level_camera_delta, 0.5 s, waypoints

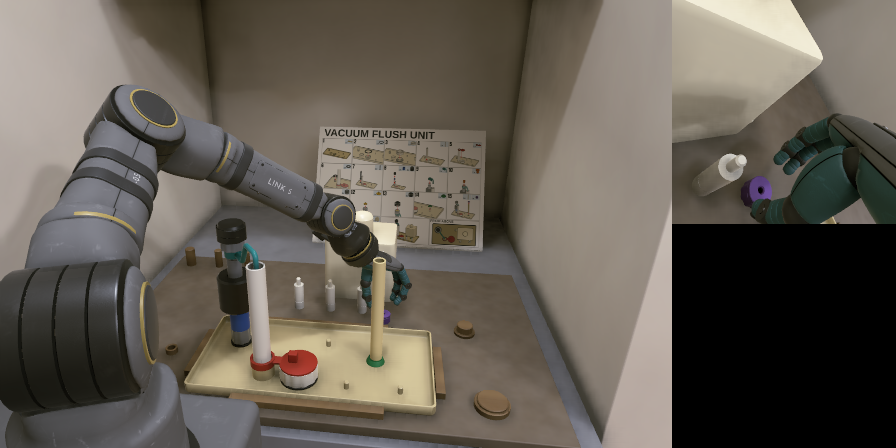R 84 479 757, 0 100 0, 93 0 38, 36, tips 13 15 104, 18 63 105, 3 64 106. Base. Camera 541, 0 40 92, 100 0 0

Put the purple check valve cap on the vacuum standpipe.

R501530499500500500469t500514500i500486500m500485499 B500500500
